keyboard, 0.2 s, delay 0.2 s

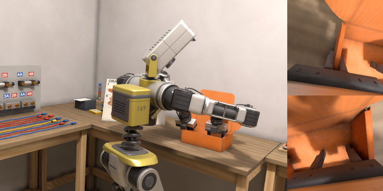R 431 522 1631, 9 99 12, 83 0 -56, 64. L 292 514 1728, 25 87 43, 83 3 -55, 11. Base. Camera 538, 1 17 99, 100 -7 0

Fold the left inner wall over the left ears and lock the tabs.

L> a2 f1 w2 j1 z15
